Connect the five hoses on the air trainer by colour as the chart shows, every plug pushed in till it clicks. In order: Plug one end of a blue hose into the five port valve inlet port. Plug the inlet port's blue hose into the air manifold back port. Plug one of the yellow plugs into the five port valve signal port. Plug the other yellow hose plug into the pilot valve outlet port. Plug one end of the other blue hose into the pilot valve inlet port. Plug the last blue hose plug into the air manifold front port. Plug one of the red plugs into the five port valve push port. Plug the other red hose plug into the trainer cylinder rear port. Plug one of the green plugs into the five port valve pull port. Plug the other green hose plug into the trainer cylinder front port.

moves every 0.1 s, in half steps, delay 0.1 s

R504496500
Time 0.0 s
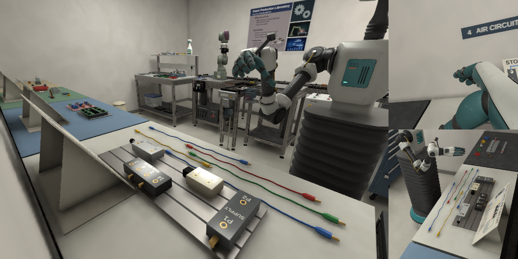C522 R550509379526549417423458451096t515488623i521606624m504606625r487607622l472604602e599560458

Rm500498500
Ri498500500m500481499r500489501l500498501
Ri496500500m500456485r500458494l502476507
Ri495500500m502446462r502437467l506446496
Rm502461457r503451448l507440468
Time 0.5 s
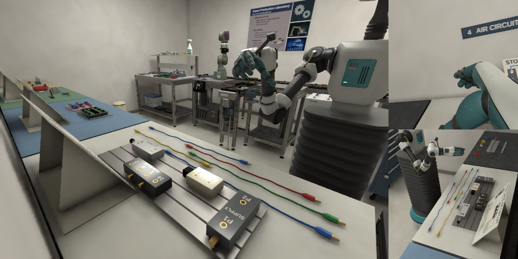C522 R550509379526549417423458451085t515488623i518605624m504570616r487574619l473587608e599560458

Ri498500500m502484471l505464455
Rl501491466
Rm500499494l500501485
Rt500501500i500499500m500500495r500501495
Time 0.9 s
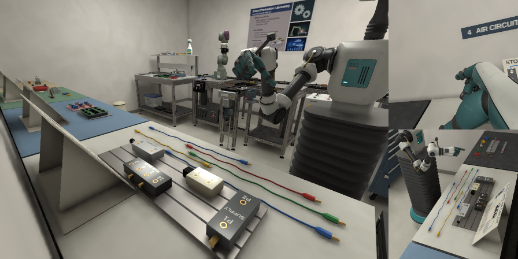C522 R550509379526549417423458451072t515488623i515605624m506543579r490539571l479538563e599560458

R507504503503496503500t500512501i500489501l500500497
R511516509510488507500t500515501i500487501
R515528520516480509500t500513498i500485494
R521536527519476511500t500511492i500486486
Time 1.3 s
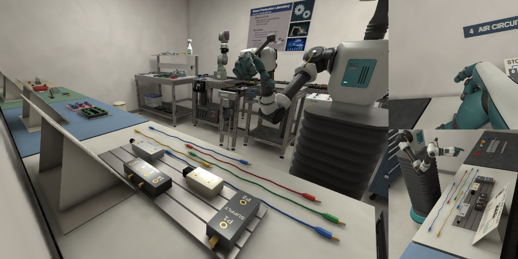C522 R551512380529553420427458446052t515501624i515593625m506543574r490540566l478539559e597560462

R524544533521472512500t501512484i501488484
R526544534520470514500t501510486i501490490
R527544537518468513500t500511490i501490496
R528544539516466512500t501511496i501490499
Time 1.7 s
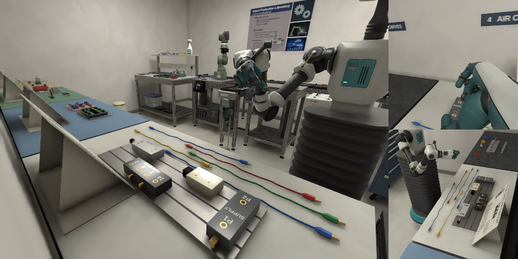C522 R556522387537566435443461428029t516516609i516575608m506543574r490540566l478539559e593559473

R529548542516466509500t501506499i501495500
R530548545514466509500t500502500i500496500
R531550547510464507500i500498500
R532548550508462506500
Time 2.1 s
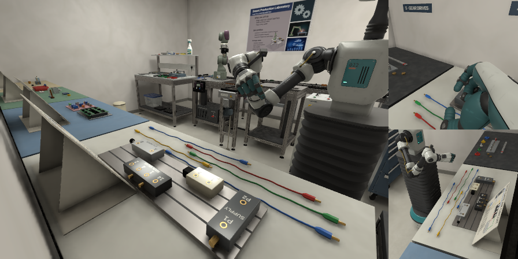C522 R562532397546574452464466413017t517523607i517567608m506543574r490540566l478539559e591558484

R529546547505466503500t500504500
R526536539504474502500t500501499i500498499
R518524524502482501500t501506498i501493497m500500498r500501498l501501499
R510508511t501502499i501497499m500501500r500500499l501501500
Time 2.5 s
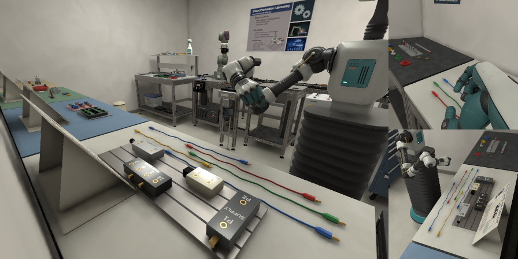C522 R567541406553577465484468407014t517525606i517566607m506543574r490540566l478539559e591557493

Rt501507498i501495498m500500498r500500498l500501498
Rt500499501i499504501m500500502r500500501l500500501
Ri499504502
hold
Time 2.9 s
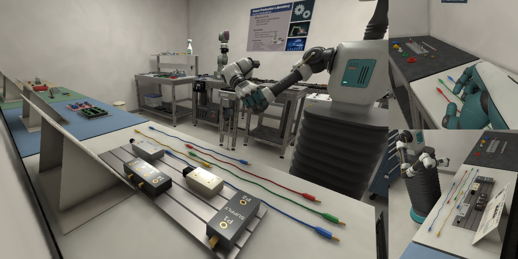C522 R568542407554577466486468406009t517529605i518564606m506543573r490540565l479539559e591557493

Rt500499501
R503496497
R505494498
hold
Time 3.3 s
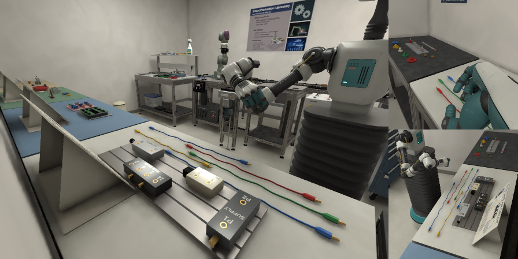C522 R568542407554577466486468406012t517528607i517566608m506543575r490540566l479539560e591557493

hold
hold
R503492499
R503478499e500480504
R504460500e501462503
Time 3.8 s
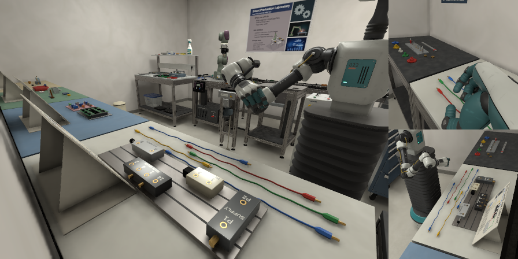C522 R568541407554577466486468406012t517528607i517566608m506543575r490540566l479539560e591556493

R504444500e501448503
R504444500e500448500
R503448499e502450501
R503460499e505456503
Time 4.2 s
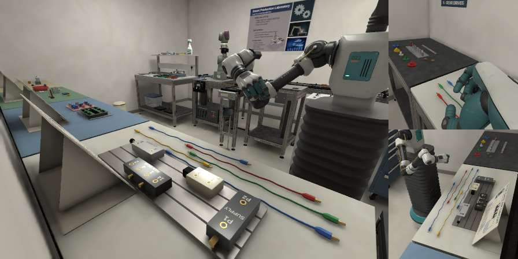C522 R568531407554577466486468406012t517528607i517566608m506543575r490540566l479539560e591546492

R503476499e506466505
hold
hold
R503498499
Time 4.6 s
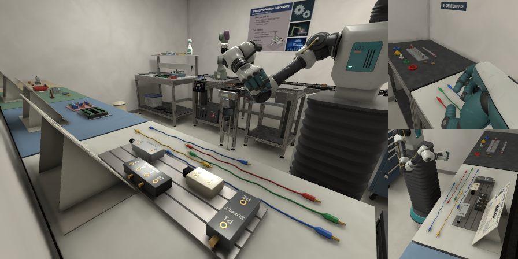C522 R568527407554577466486469406012t517528607i517566608m506543575r490540566l479539560e592542492

R503494499500500500500
hold
hold
B500498502
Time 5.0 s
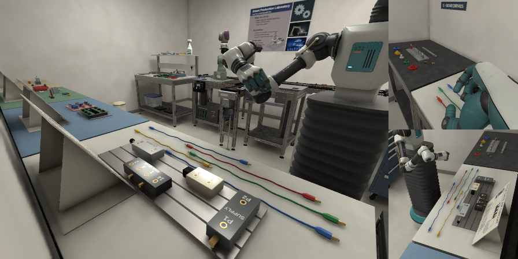C522 R568527407554577466486469406012t517528607i517566608m506543575r490540566l479539560e592542492

B499495506
B497492511
B496489515
B496486519
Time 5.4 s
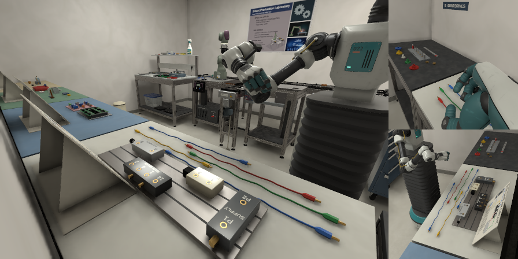C522 R568527406555577468489469406012t517528607i517566608m506543575r490540566l479539560e590542493

B496482524
B495479528
B494476532
B493473536
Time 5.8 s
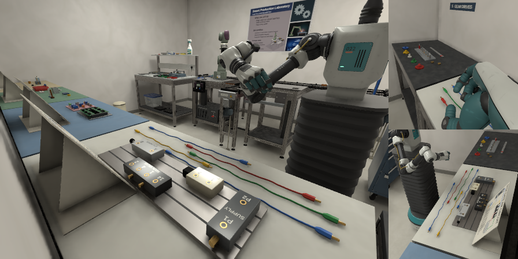C522 R568527405558577472496469405012t517528607i517566608m506543575r490540566l479539560e582542493

B492470539
B492468543
B491466546
B491463549
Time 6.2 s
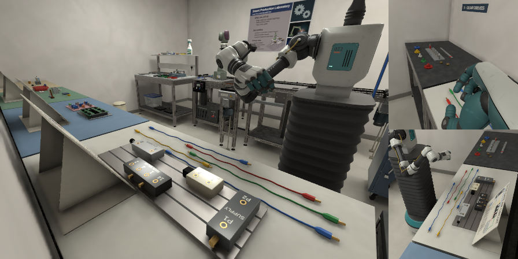C522 R568527403561577480508469405012t517528607i517566608m506543575r490540566l479539560e572542492

B491461551
B490459555
B490458556
B489455559
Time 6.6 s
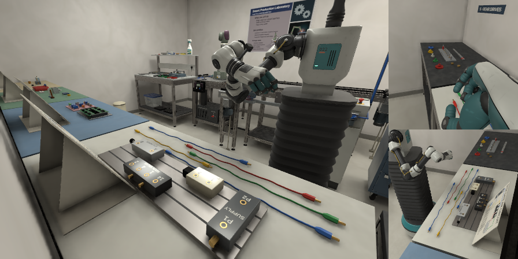C522 R569527401563577490523469408012t517528607i517566608m506543575r490540566l479539560e558542489

B489454561
B489454561
B489453562
B489452563
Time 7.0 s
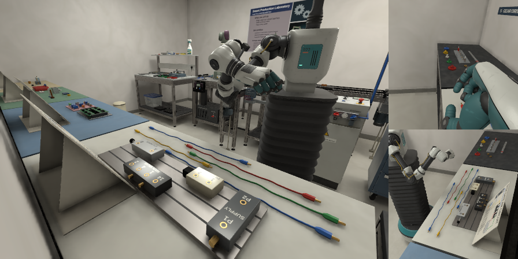C522 R570527399564577501540468414012t517528607i517566608m506543575r490540566l479539560e543542483

B489451565
B489452563
B489453563
B489452564
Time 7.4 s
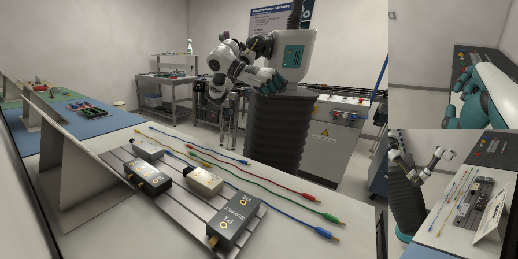C522 R571527397563577513555468423012t517528607i517566608m506543575r490540566l479539560e529542475

B489453563
B489454561
B490455559
B490456557
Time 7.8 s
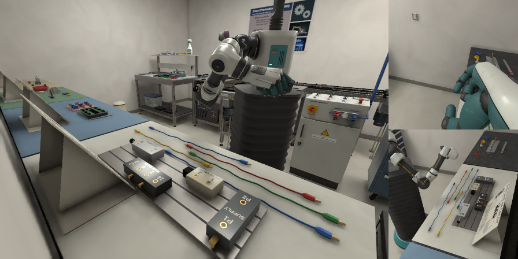C522 R573527395559577525568468434012t517528607i517566608m506543575r490540566l479539560e518542464

B490457556
B490459554
B491462551
B491464548
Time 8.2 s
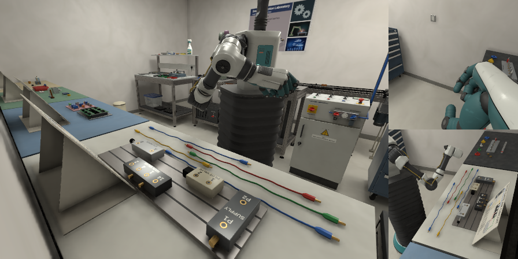C522 R574527394554577534578468446012t517528607i517566608m506543575r490540566l479539560e509542452

B492466545
B492469542
B493472538
B493474535
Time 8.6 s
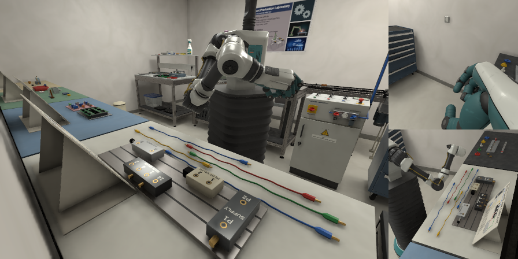C522 R577527393550577540584469457012t517528607i517566608m506543575r490540566l479539560e504542443

B494477530
B495480526
B496484522
B496487518
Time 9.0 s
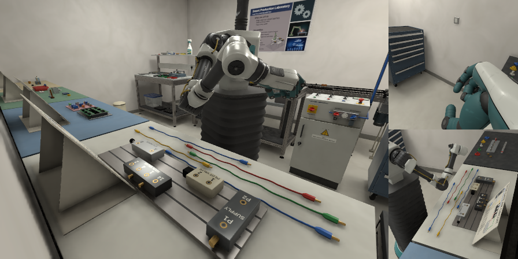C522 R577527392546577544588468463012t517528607i517566608m506543575r490540566l479539560e501542436

B497490513
B498493509
B499497505
hold
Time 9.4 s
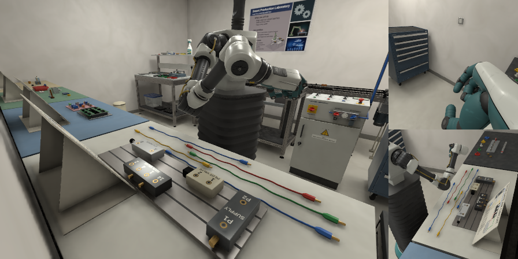C522 R578527392545577546589468466012t517528607i517566608m506543575r490540566l479539560e500542434

hold
hold
hold
R497500503500498500500
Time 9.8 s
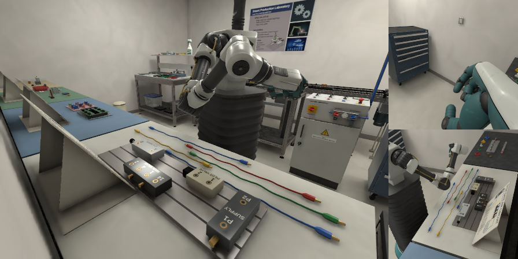C522 R578527392545577546589469466012t517528607i517566608m506543575r490540566l479539560e500542434

R480514510498490504500
R459530517498482508500
R436544523497472512500
R420552525497466512500
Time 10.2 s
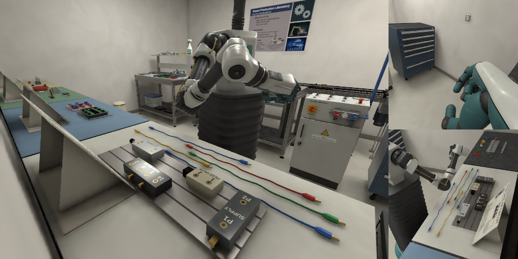C522 R571533395536579549593472477012t517528607i517566608m506543575r490540566l479539560e495540435

R411554525493464510500
R409554526492466507500
R407552525490466507500
R408550524489468506500
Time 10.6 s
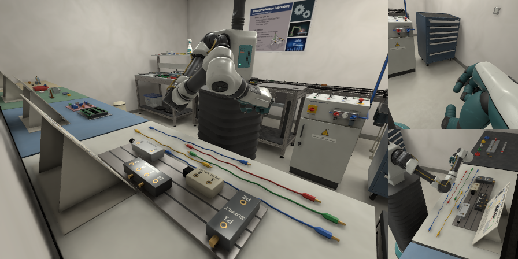C522 R552544400519584552597477501012t517528607i517566608m506543575r490540566l479539560e483536438

R407550521485468504500
R407550521484468501500
R405552520483470503500
R406552518480470504500
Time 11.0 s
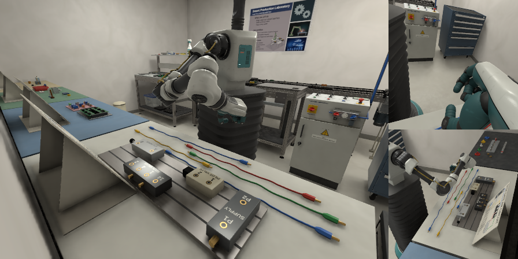C522 R532555403507589545595480524012t517528607i517566608m506543575r490540566l479539560e472531443

R408552517478470505500
R412552514475468506500
R415548513477468507500
R420542511477468507500
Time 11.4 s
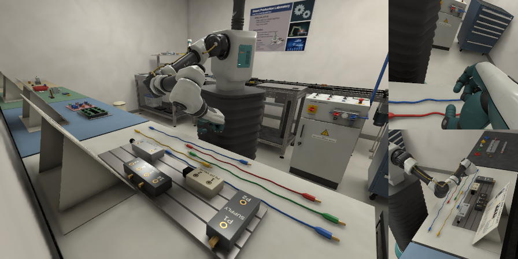C522 R513567405496595531588489546012t517528607i517566608m506543575r490540566l479539560e462523448

R425538510480466506500
R428534509481464507500
R430528508486464507500
R429526507488464508500
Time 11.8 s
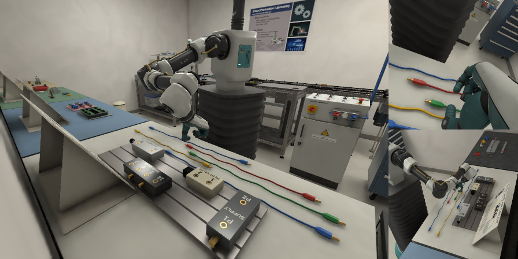C522 R498574407486598516575499566012t517528607i517566608m506543575r490540566l479539560e456517451

R431524506490464507500
R435520503493464506500
R445516501497470505500
R456514500502476505500
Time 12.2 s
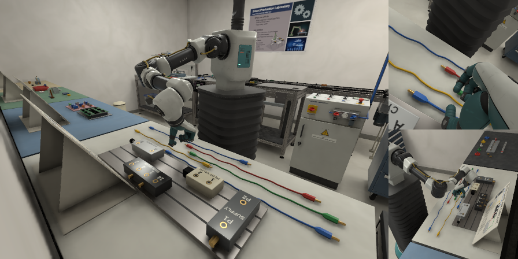C522 R484579407480598507557505582012t517528607i517566608m506543575r490540566l479539560e454514452

R477508503
hold
R499496502
hold
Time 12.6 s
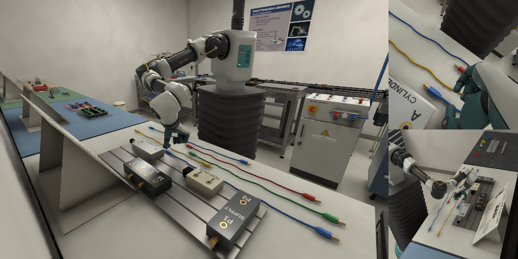C522 R481580407479597507553505585012t517528607i517566608m506543575r490540566l479539560e455517453

hold
hold
hold
R503498499
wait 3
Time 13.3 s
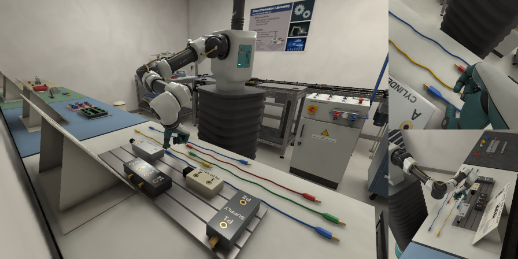C522 R481581406478597507553505585012t517528607i517566608m506543575r490540566l479539560e456518453

R502506514500488500500
R503518528500476500500
R500534533499474502500
R498546528499480502500
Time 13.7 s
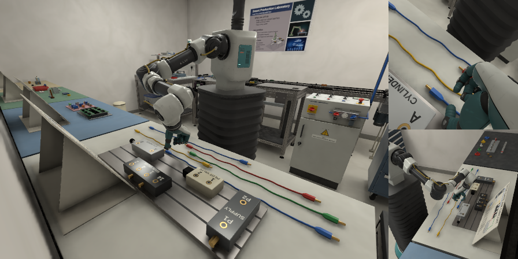C522 R481584410478597505542505591012t517528607i517566608m506543575r490540566l479539560e455519455

R495550520
R497542512
R498524504
hold
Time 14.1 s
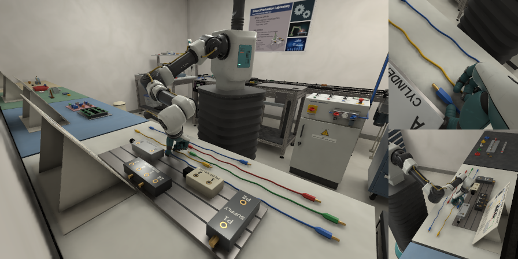C522 R480593413477597503538506592012t518528606i517566608m506543575r490540566l479539560e458527458

hold
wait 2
R501500503503500499500t499499501
hold
R501498503
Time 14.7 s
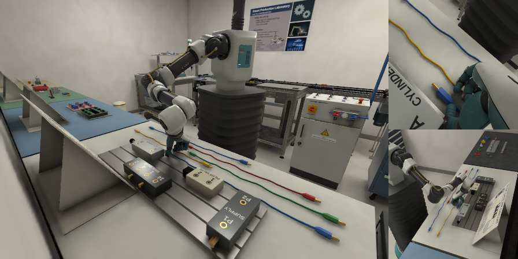C522 R480593413477597503538506592012t518528606i517566608m506543575r490540566l479539560e458527458

R503498503t499499501
R506498505
R509498509
R514498513
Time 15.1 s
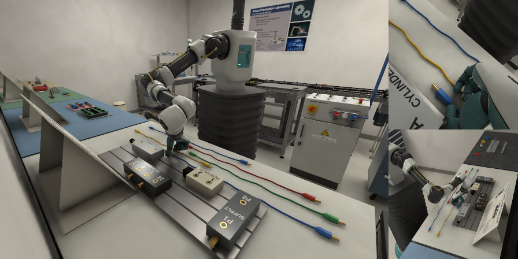C522 R480593413477597504538506592013t517527607i517566608m506543575r490540566l479539560e457527458

R513496515
R515496516
R514498513
R512498512t500501500
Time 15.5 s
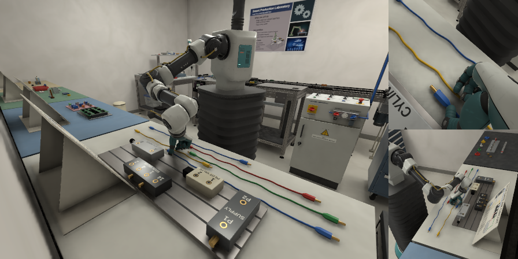C522 R483593416477597504538505592013t517527607i517566608m506543575r490540566l479539560e456526459

R507498508
hold
hold
Rt501500499
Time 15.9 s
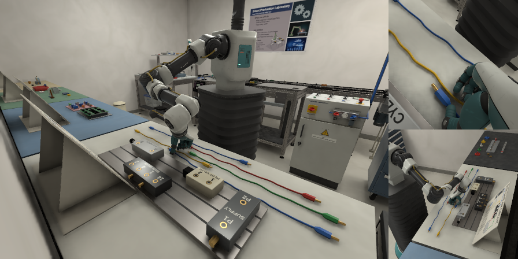C522 R484593417477597504538505592012t517527607i517566608m506543575r490540566l479539560e456525460

R503494497
R505488489497504503500
R506486477494508504500
R509488467491512505500
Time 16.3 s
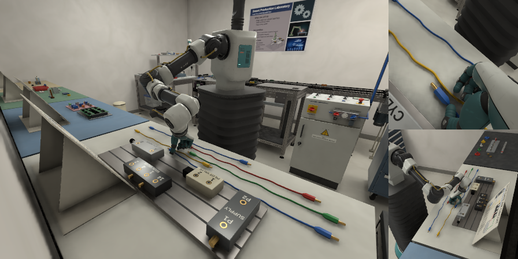C522 R484591415476597503540508591012t518528606i517566608m506543575r490540566l479539560e457526459

R509498467492512503500
R506510477493508501500
R504516486496504500500
R502510496497502501500
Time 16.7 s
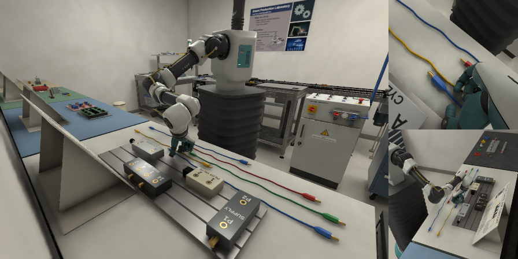C522 R485593410475597500545512588012t518527606i517566608m506543575r490540566l479539560e460531458

hold
R502500501t499500501
hold
hold
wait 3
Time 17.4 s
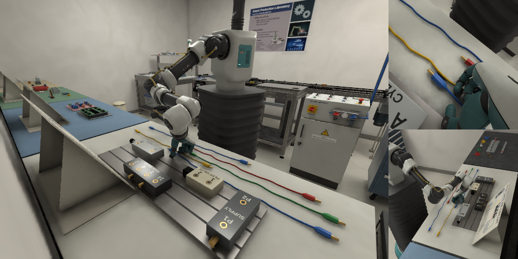C522 R485593409475597499546512588012t518528607i518566608m506543575r490540566l479539560e461531458

Ri499501500
R498500510502506501500
R493500519503514499500
R488498525505518498500
R486498526506516496500
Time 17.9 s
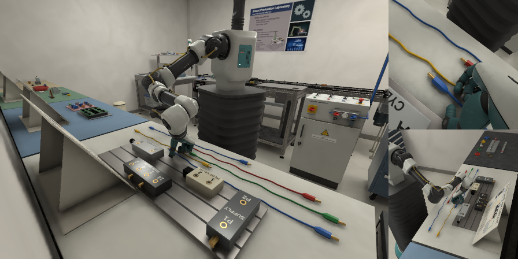C522 R484593412475597503552511585012t517528607i517566607m506543575r490540566l479539560e457525458

R482500525506516496500t500500499
R481500522504514495500
R484500515503510497500i499501501
hold
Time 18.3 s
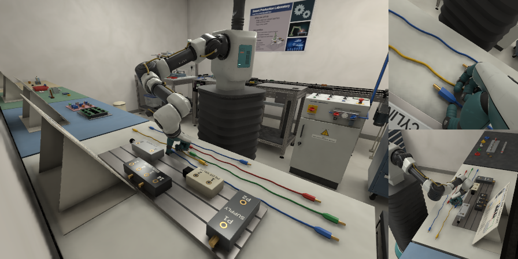C522 R481593416478597508559507580012t516528605i517567608m506543575r490540566l479539560e452514457

hold
Rt502498501
hold
R498500504503502499500t502498502i500499500
R502500505503506497500
R506500507506510496500t502498501
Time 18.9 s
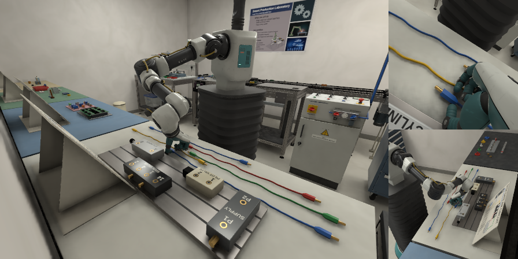C522 R481593416478597508560507579012t517528606i517567608m506543575r490540566l479539560e451513457

R507500510507512494500
R507498510506510496500
R504498506503506497500
Ri500500499
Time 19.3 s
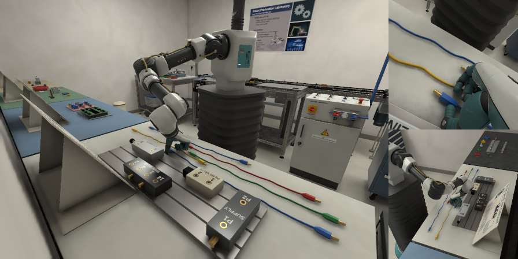C522 R481593418481597513566503575013t518526607i517566608m506543575r490540566l479539560e451512457

Rt499501499
hold
Rt499501500
hold
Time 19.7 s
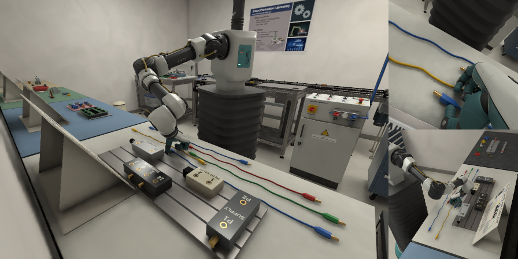C522 R482593418482597513566502575013t518527606i517566607m506543575r490540566l479539560e451512457

hold
hold
R502498501
R502500501
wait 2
